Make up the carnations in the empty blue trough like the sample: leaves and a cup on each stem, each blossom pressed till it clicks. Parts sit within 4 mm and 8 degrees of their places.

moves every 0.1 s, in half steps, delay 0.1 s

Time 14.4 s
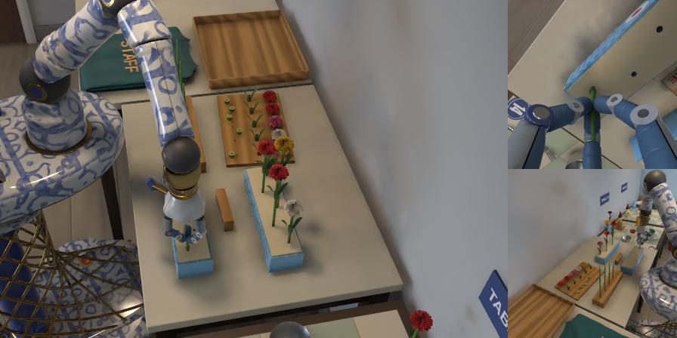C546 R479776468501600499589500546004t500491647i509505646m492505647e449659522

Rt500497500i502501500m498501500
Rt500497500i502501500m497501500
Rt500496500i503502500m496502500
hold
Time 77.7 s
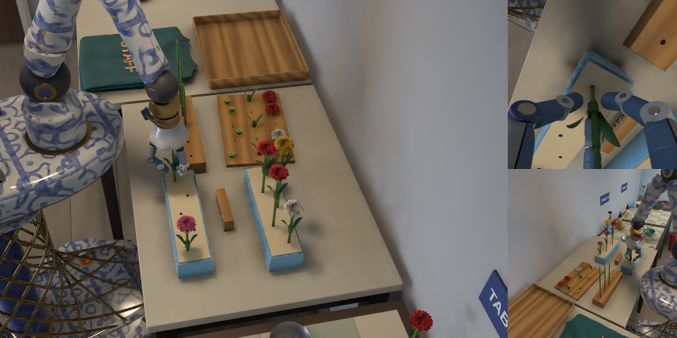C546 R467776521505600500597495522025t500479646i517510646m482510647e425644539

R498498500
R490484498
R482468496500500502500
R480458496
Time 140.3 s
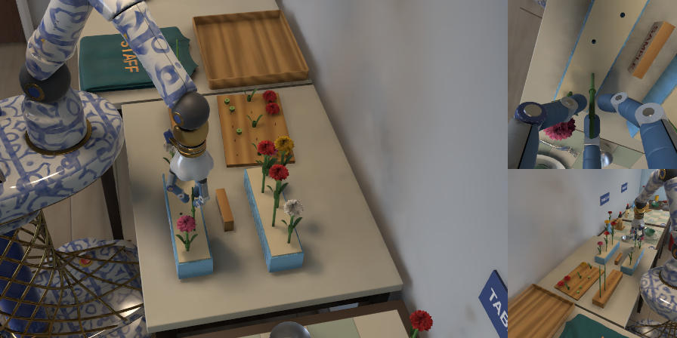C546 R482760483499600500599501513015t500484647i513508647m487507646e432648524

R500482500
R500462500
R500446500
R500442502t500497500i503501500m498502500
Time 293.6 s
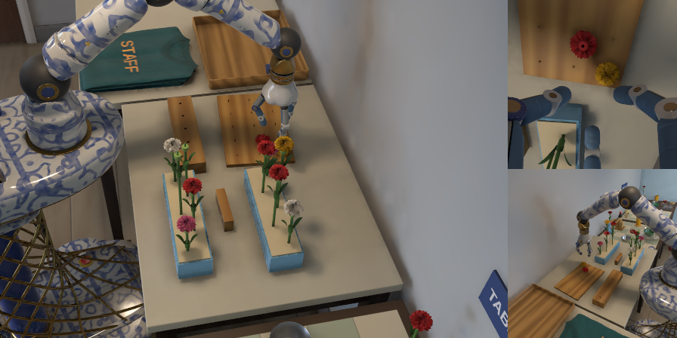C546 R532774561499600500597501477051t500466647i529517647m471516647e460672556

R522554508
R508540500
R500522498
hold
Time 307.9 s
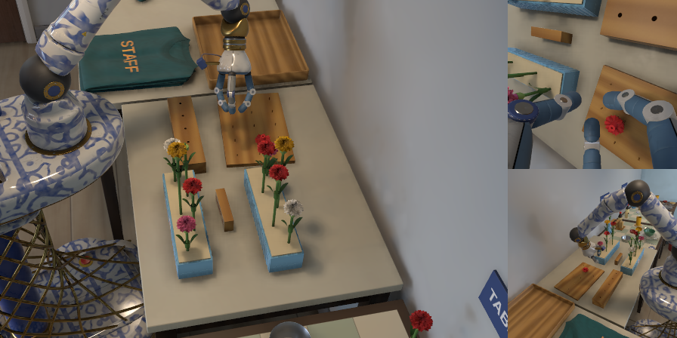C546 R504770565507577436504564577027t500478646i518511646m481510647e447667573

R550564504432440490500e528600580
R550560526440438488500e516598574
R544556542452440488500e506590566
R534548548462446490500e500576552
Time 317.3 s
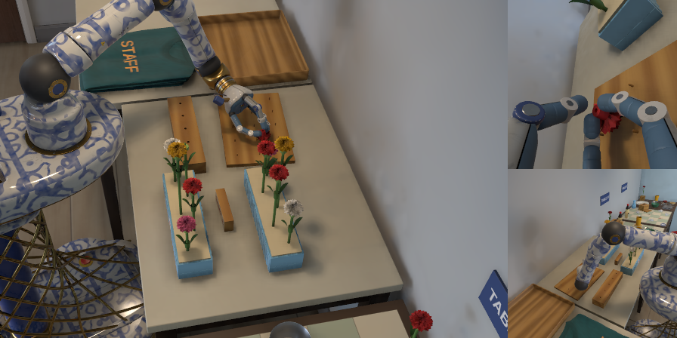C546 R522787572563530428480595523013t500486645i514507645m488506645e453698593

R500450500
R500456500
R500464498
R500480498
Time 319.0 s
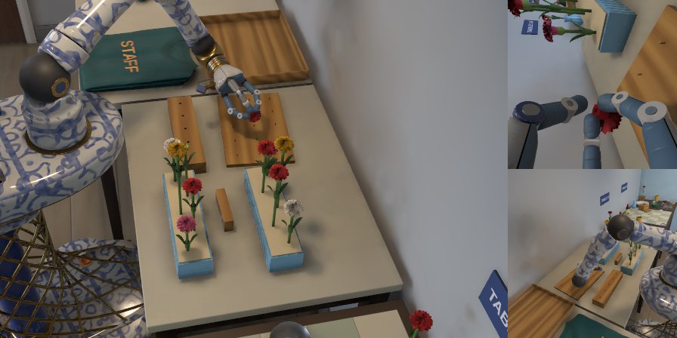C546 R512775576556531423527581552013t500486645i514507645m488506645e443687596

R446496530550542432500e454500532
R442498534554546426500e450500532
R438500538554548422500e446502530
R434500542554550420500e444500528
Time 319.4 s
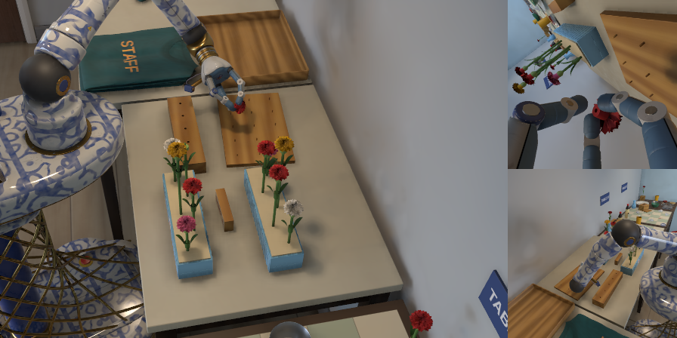C546 R498775583545536418581522555013t500486645i514507645m488506645e430688605

R434502544554552420500e442500526
R434502548554554420500e442500524
R434504550552554424500e442500520
R434506550550552428500e444498516
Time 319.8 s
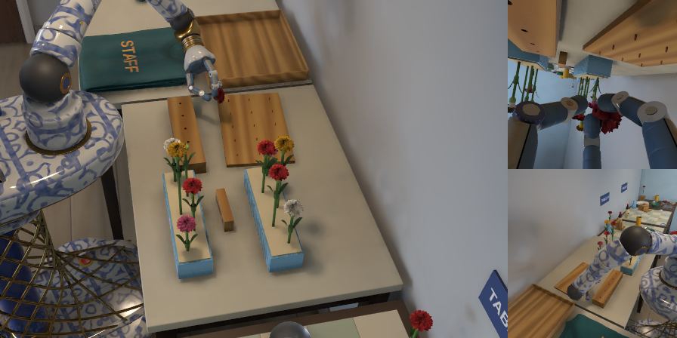C546 R485776592538543418590462521013t500486645i514507645m488506645e421688609

R436506548546552432500e446500514
R440504546542550438500
R444504544538546446500
R450504542534542452500
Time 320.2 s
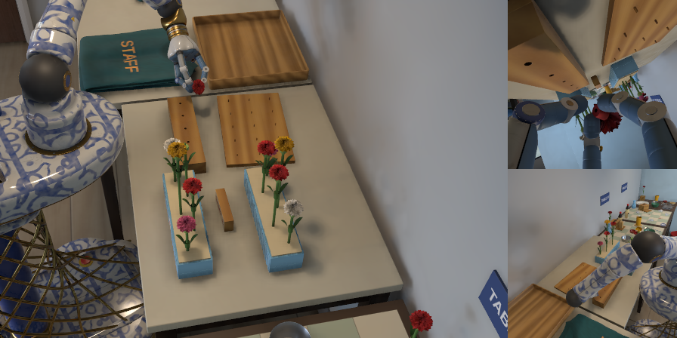C546 R471777602531554422560425473013t500486645i514507645m488506645e409687612

R458504536530536460500
R464504530524530470500
R474502522518522478500
R484502514512514486500
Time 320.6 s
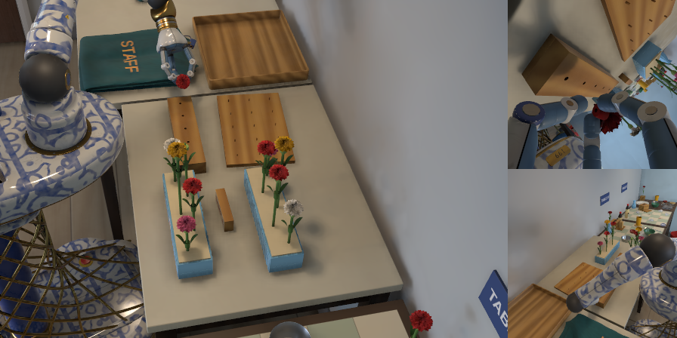C546 R462778610528562426529421445013t500486645i514507645m488506645e401687613

R492500506506508494500
hold
hold
hold
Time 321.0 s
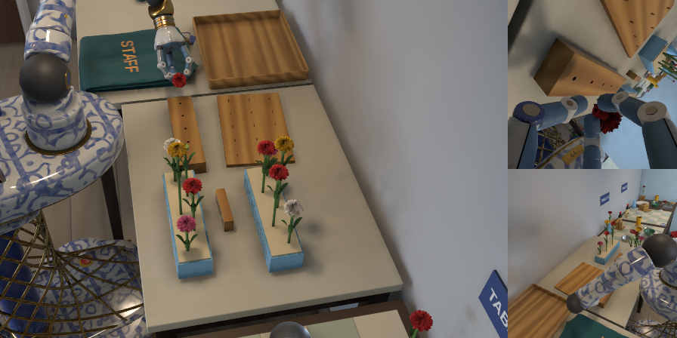C546 R461778611527563427522423441013t500486645i514507645m488506645e400686613

hold
R500514500
R500526500
R500534500
R500534498
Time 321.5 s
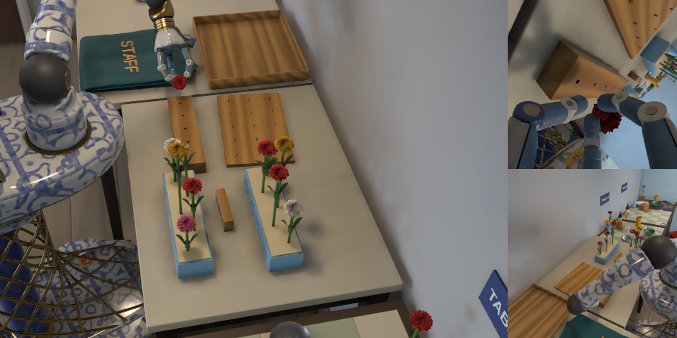C546 R461781611526563427522423441013t500486645i514507645m488506645e400688614

R500530498
R500526500
R500520500
R500512500
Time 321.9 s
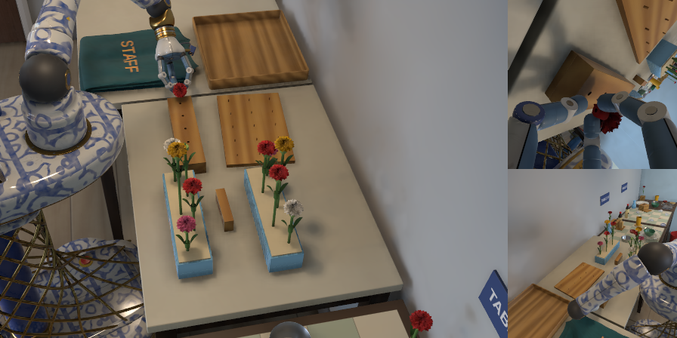C546 R461788611526563427522423441013t500486645i514507645m488506645e401693615

R500506500
hold
hold
hold
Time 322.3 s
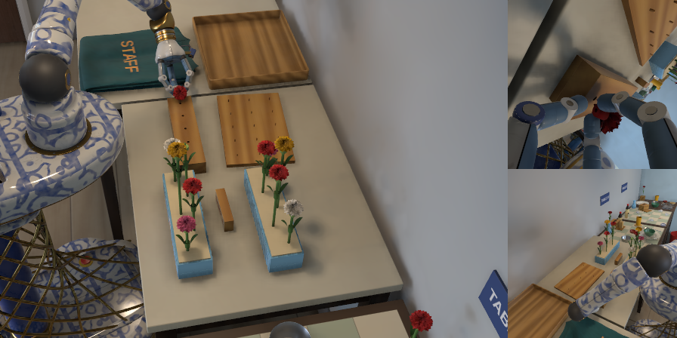C546 R461790611526563427522423441013t500486645i514507645m488506645e401694616

R500500498
R500502498
R500506498
R500508498
R502506498
R502506498
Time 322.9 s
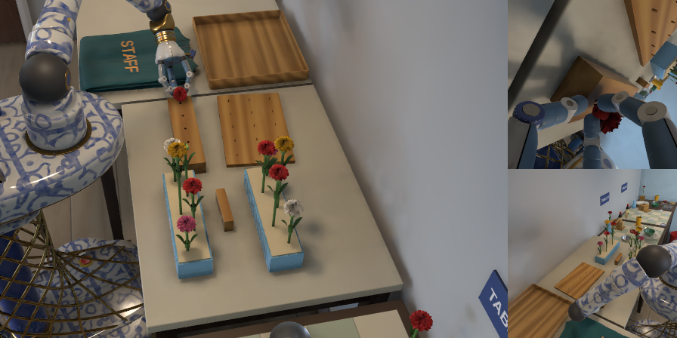C546 R461791611526563427522423441013t500486645i514507645m488506645e401695616

R500506500
R500504500
R500504500
R500504500
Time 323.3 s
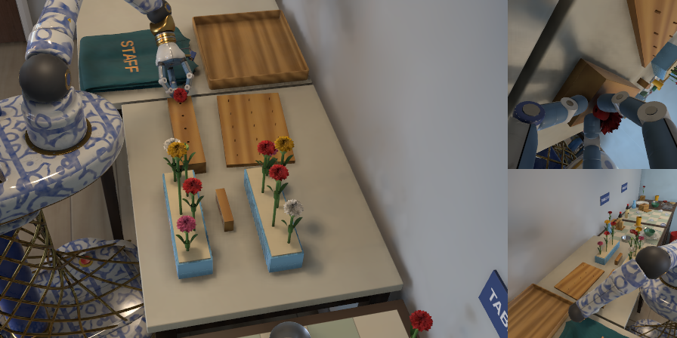C546 R461792611526563427522423441013t500486645i514507645m488506645e402696616

R500504500
R500504500t500501500i497499499
hold
R500500500
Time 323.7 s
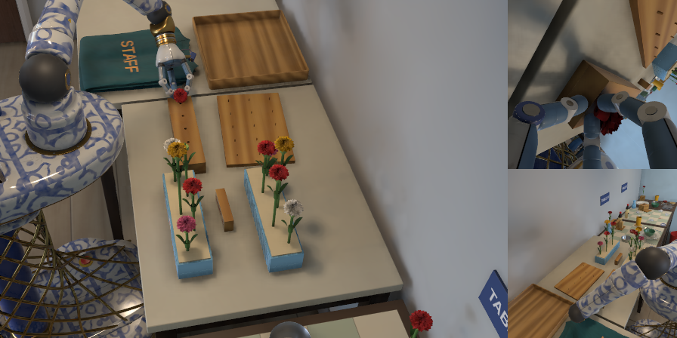C546 R461793611526563427522423441013t500486645i514507645m488507645e402696617

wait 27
Rt500499500i498499499
Rt500499501i499500500m501500500
Rt500498501
Ri500501500m500500501
Rt500497500i501501500m499501500
Rt500495501i503502501m496502501
Rt500494501i505503501m494503501
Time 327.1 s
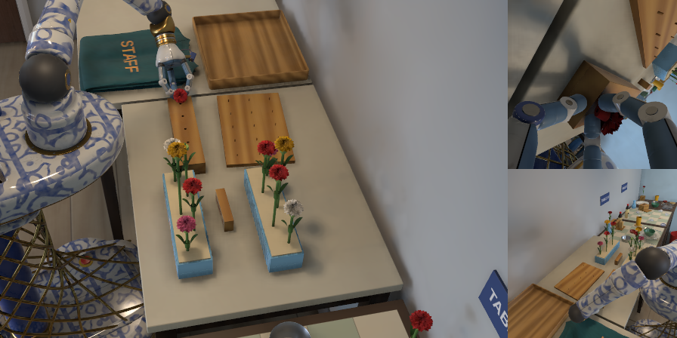C546 R461793611526563427522423441016t500484646i514508646m487508646e402696617

Rm495503501
hold
hold
hold
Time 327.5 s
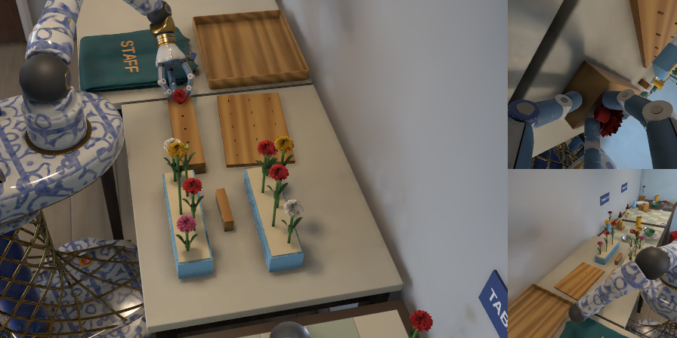C546 R461793611526563427522423441027t500479647i519511647m482511647e402696617

hold
hold
hold
hold
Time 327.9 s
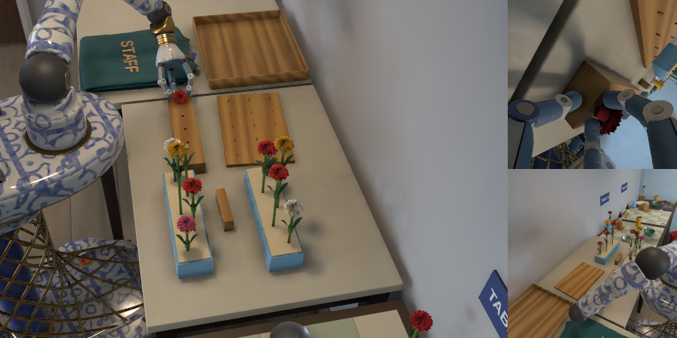C546 R461793611526563427522423441028t500478647i519511647m481511647e402696617

hold
R498498506
R498496512
R496494518
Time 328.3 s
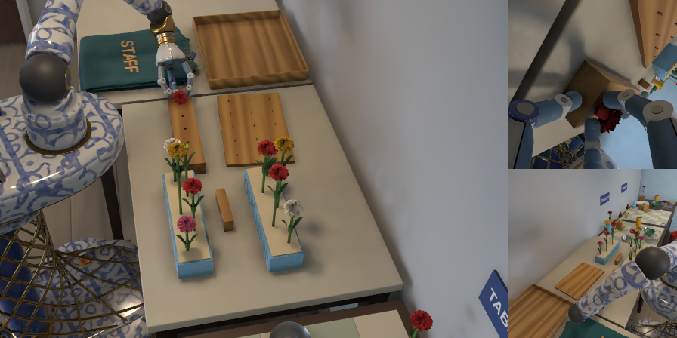C546 R461793612526563427522423441028t500478647i519511647m481511647e402696617

R496488522t500497500i502501500m498501500
R494472526506500500500t500492500i507504500m493504500
R494456524512500502500t500489500i509505500m491505500
R496450512520500506500t500492500
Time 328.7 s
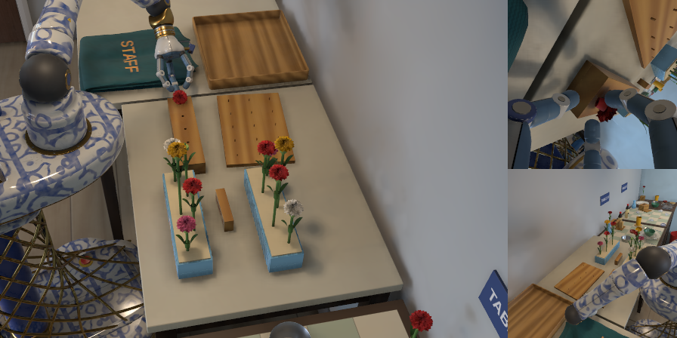C546 R459787617526567430523426437039t500472647i524514647m477514647e401693615

R500454500528502508500
R504462490532502510500
R504468486532502510500
R504474482532502508500
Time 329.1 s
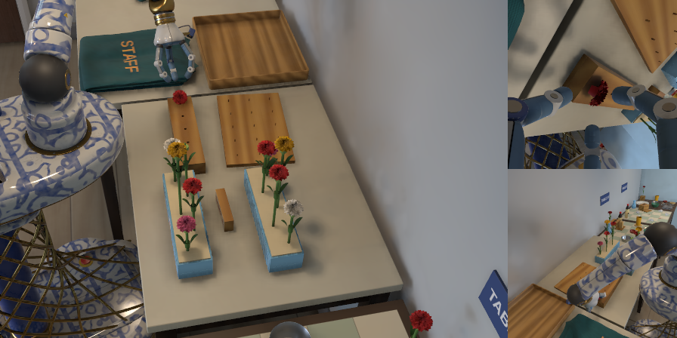C546 R460779617521582447527443422048t500468647i528516647m472516647e402675606

R504478480532502508500
R504482478530502510500
R506486478532502510500
R506488478532502510500
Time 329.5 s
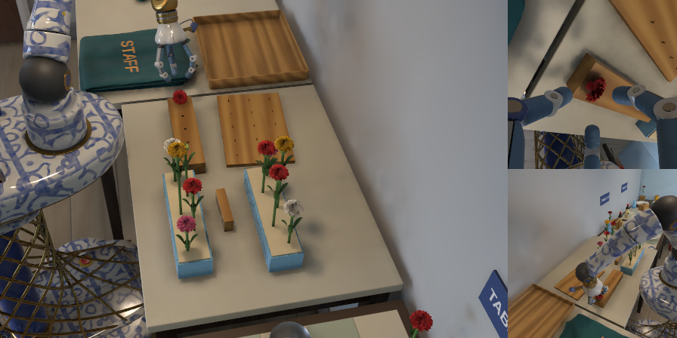C546 R460776614515592464528461412049t500468647i528516647m472516647e405665597

R504490476532502510500
R506494476532502512500
R506496478532502512500
R506496478532502510500
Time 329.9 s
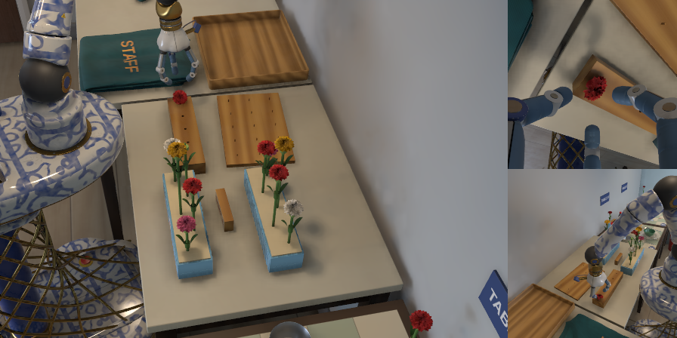C546 R461774609507599487529486405049t500468647i528516647m472516647e411655584

R506498476530502510500
R506500476532502512500
R506502476532502512500
R506502474532502510500
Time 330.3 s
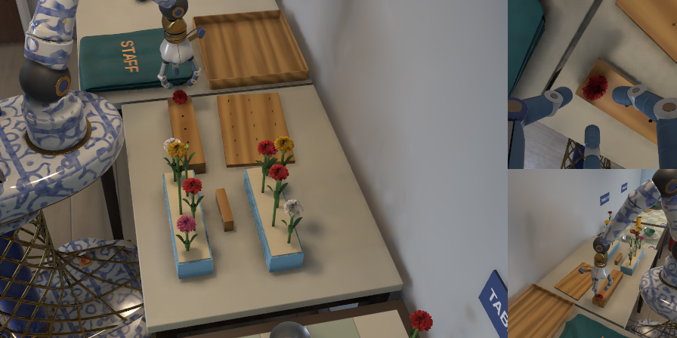C546 R462774605499599511528511405049t500468647i528516647m472516647e418649571

R506504474532500510500
R506506476530500510500
R506506478526502510500
R504504482520502508500
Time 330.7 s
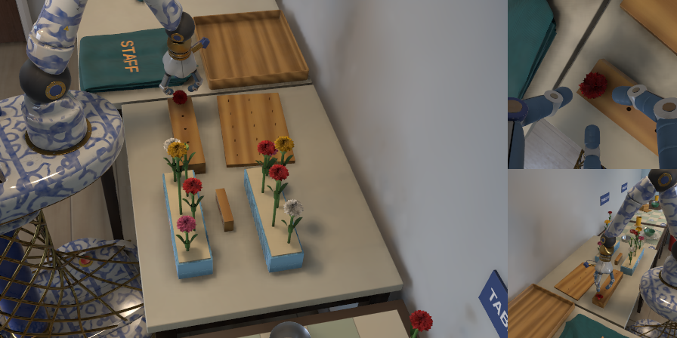C546 R463775600492594532525533409049t500468647i528516647m472516647e427648560

R504504488516500506500
hold
hold
hold
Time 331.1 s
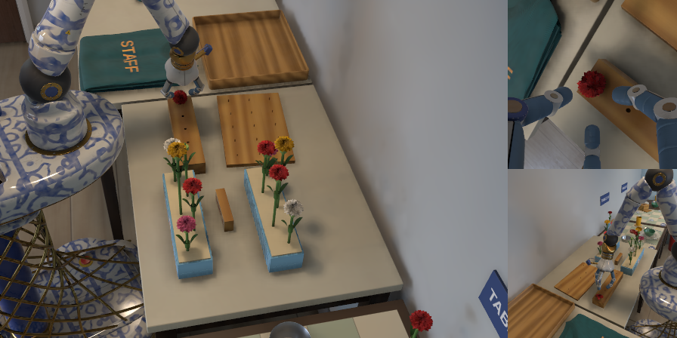C546 R464776599489591541523542412049t500468647i528516647m472516647e432649555

hold
hold
R500498500504498502500
R502496500508496502500
R504500500510492504500
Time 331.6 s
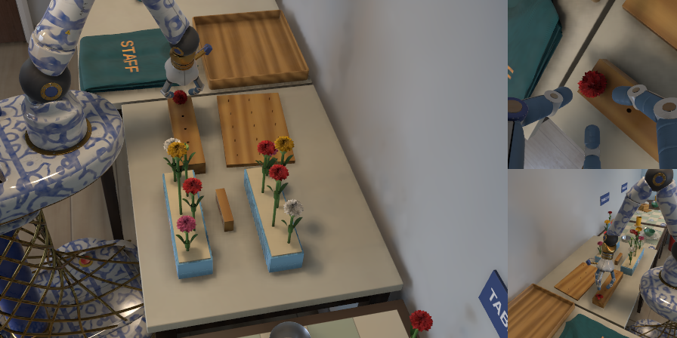C546 R464775599488590542524544414049t500468647i528516647m472516647e433650554

R504506502512490506500
R504512502518488508500
R506516502524486508500
R506516500526486508500
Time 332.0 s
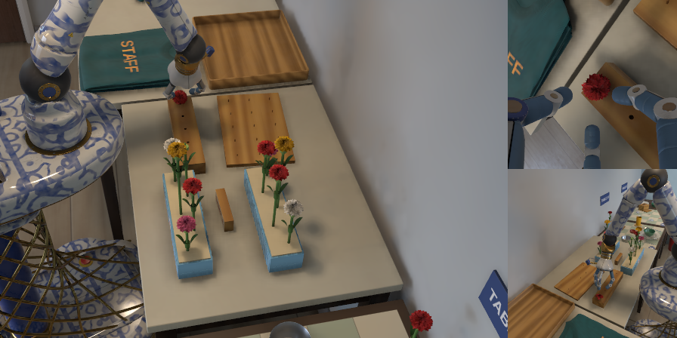C546 R465777599480584551528554421049t500468647i528516647m472516647e442654552

R504516500522488506500
R502522500514492504500
R500526500
R500518500
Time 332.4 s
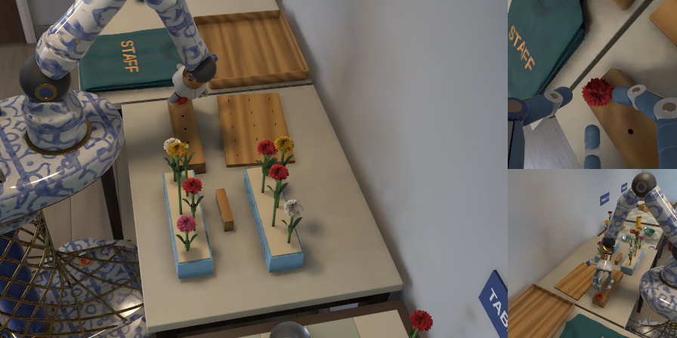C546 R465780600473576559532565431049t500468647i528516647m472516647e449659550

hold
hold
hold
R500502502
R498504504
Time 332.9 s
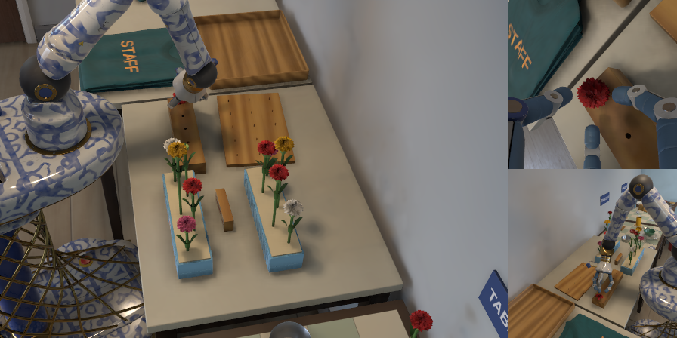C546 R465783600473575560531566431049t500468647i528516647m472516647e451661550

R496506506
R496508506
R496508508
R498508508
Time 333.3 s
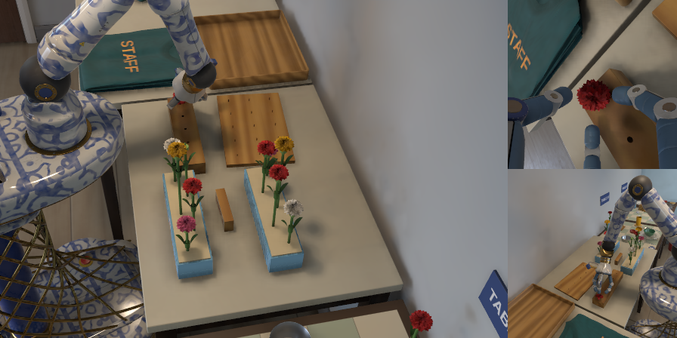C546 R464784601473575560531566431049t500468647i528516647m472516647e452662551

R498508506
R498508506500498500500
R496508508
R496508508
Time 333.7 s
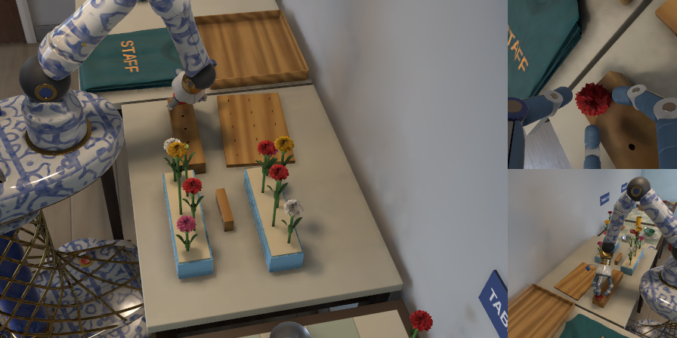C546 R464786602472576559532566432049t500468647i528516647m472516647e453663551

R496508506
R498506504
R500504502t500501500i499500500m501500500
R500502502t500503499i496498499m504498499
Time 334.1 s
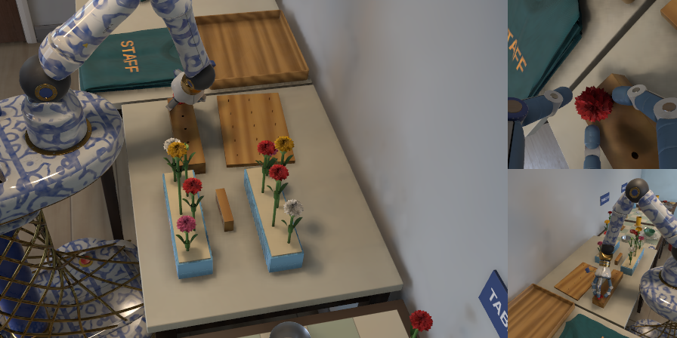C546 R463788604472576559532566432049t500468647i528516647m472516647e454664552

R500502500t500501500i499500500m501500500
R500504500
R500504500
hold
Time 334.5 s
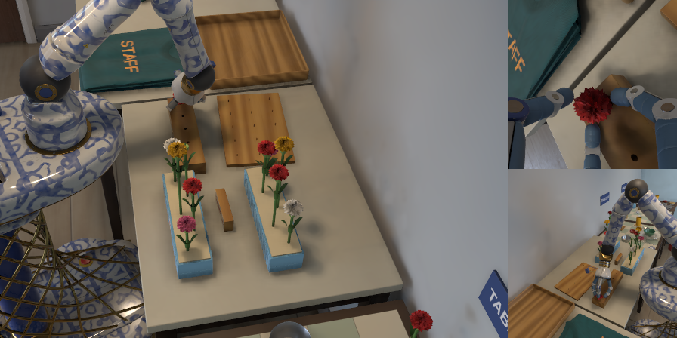C546 R463788604472576559532566432045t500469647i526515646m474515646e455665552

R500500500
hold
hold
Rm499501500
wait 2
R498500500t500505500i496498500m503498500
hold
R500498500t500505500m504498500
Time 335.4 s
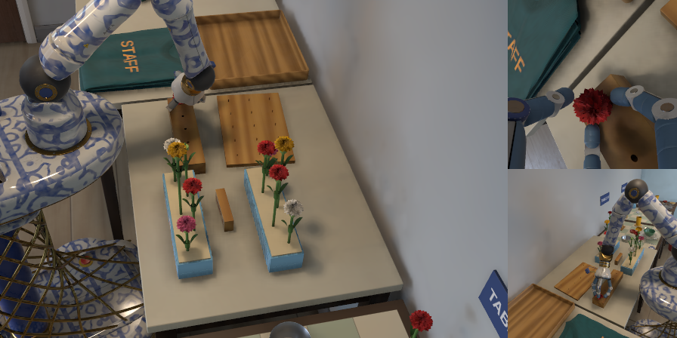C546 R463788604472576559532566432043t500471647i525515646m474515646e455665552

Rt500505500i496498500m504498500
Rt500502499i498499499m502499499
Rt500504498i495497498m504497498
hold
Rt500503499
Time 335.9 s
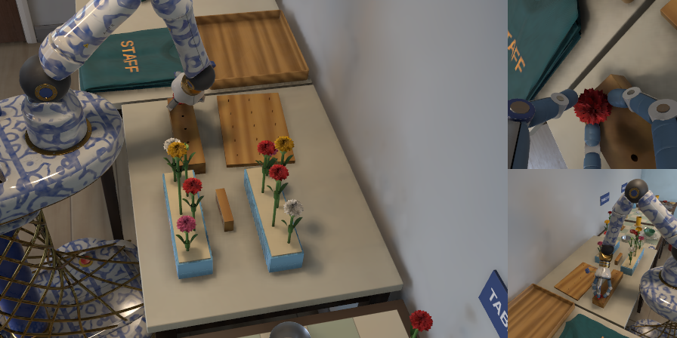C546 R463788604472576559532566432038t500474646i523514646m476514646e454665552

Rm504498499
hold
hold
R500486500
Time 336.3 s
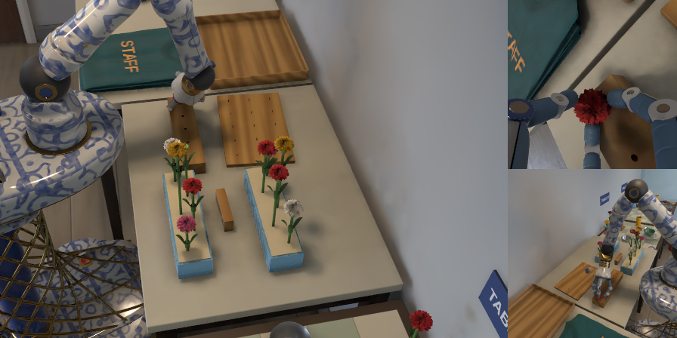C546 R463788604472576559532566432037t500474646i523513646m477513646e454665552

R500470498500502500500
R500456484496504500500
R502450468490506502500
R504444448486508502500
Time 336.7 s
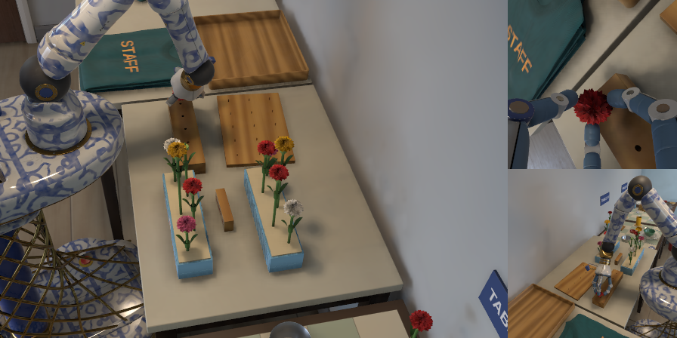C546 R464783603473576559531565430037t500474646i523513646m477513646e450660551

R508438430482512502500
R508438420480514502500
R508440416478514502500
R508442414476514502500
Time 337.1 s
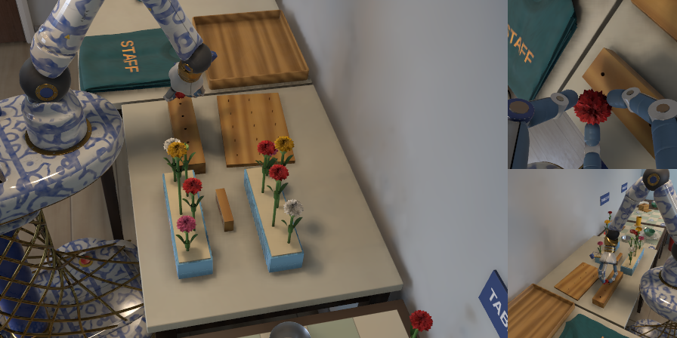C546 R465769586478584550523555419037t500474646i523513646m477513646e432648546

R506444412476516500500
R508446412476518500500
R508448412474518500500
R510448410474518500500
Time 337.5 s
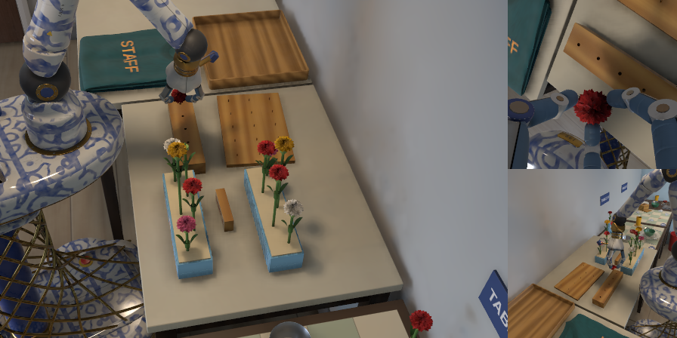C546 R467757567484591538512540409036t500474646i522513646m477513646e418642541

R510448408474518498500
R510450408476520496500
R510452408476520496500
R508452408476518496500
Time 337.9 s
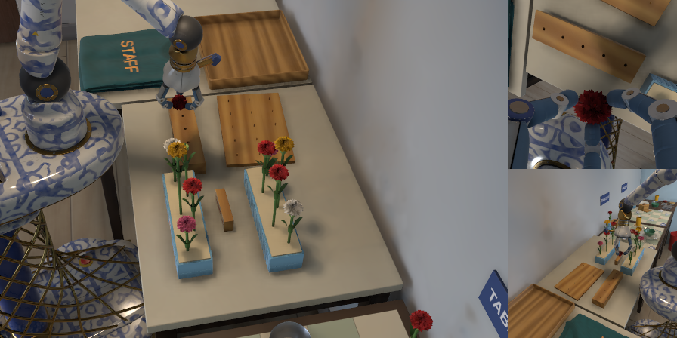C546 R469747550490596525501526403036t500474646i522513646m477513646e409640537

R508452408478518496500
R510454408480518496500
R510456408480518494500
R510460412482514494500
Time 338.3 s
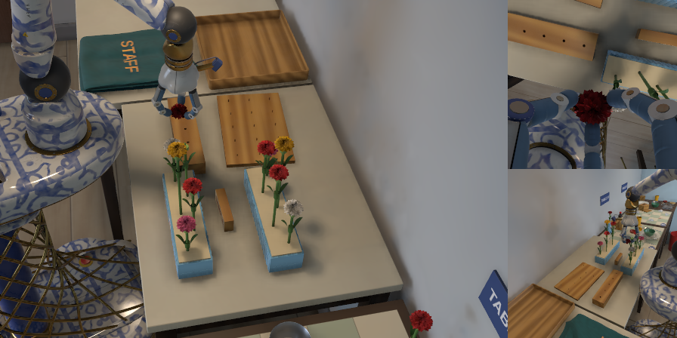C546 R471737530496599512488511401036t500474646i522513646m477513646e402639534

R510466418486512496500
R508478432490508498500
R506490450494504498500
R502508474
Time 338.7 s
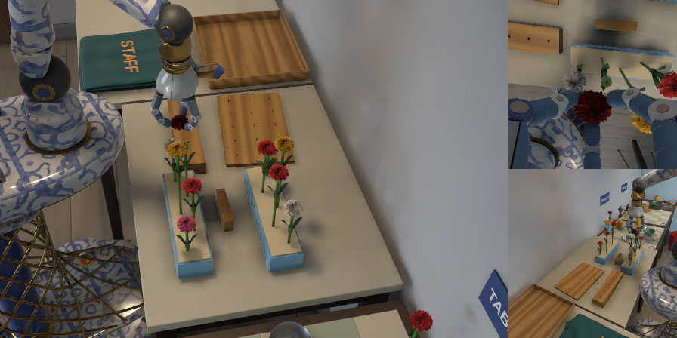C546 R473730512500600502479502402036t500474646i522513646m477513646e400639533

R502522490498500500500
R502518500
hold
R498500500
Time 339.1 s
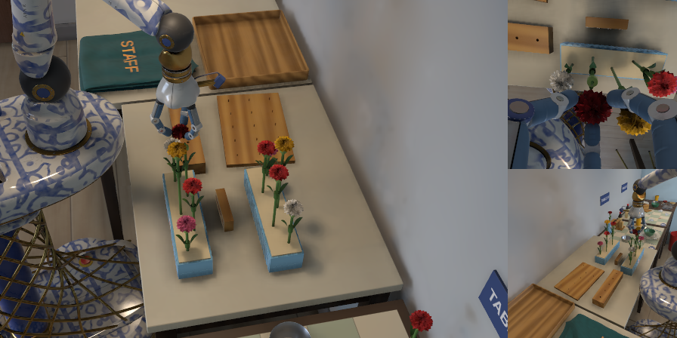C546 R474733509500600501479501402036t500474646i522513646m477513646e403639533

hold
hold
hold
R506508502
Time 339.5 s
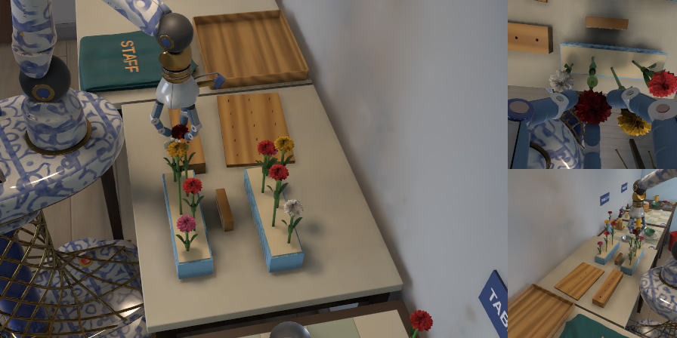C546 R474733509500600501479501402036t500474646i522513646m477513646e402639533

R510516504
R512520506
R510518504
R506512502
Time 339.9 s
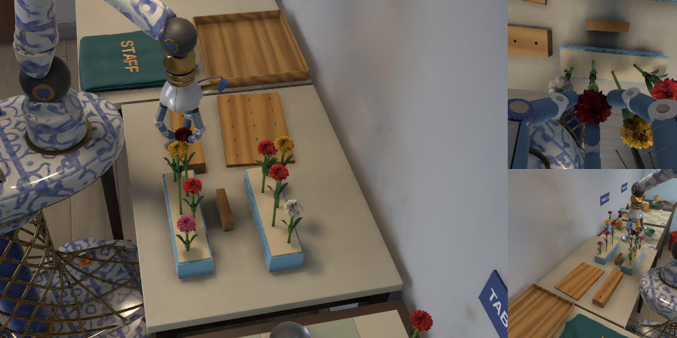C546 R476736510500600501479501402037t500474646i523513646m477513646e405639534

R504508502
hold
Ri497497499m503497498
hold
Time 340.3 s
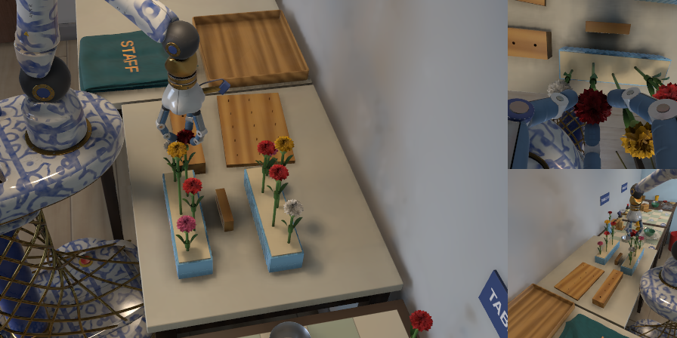C546 R476738510500600501479501402037t500474646i523513646m477513646e407639534

hold
hold
R500500498
R498502498
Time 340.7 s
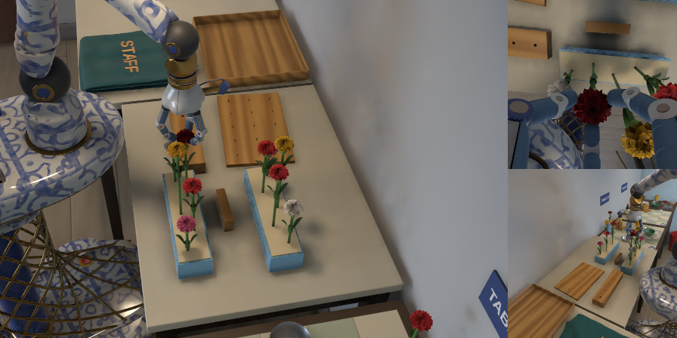C546 R476738510500600501479501402037t500474646i523513646m476513646e407639534

hold
R498504500
R498504500
R498504500
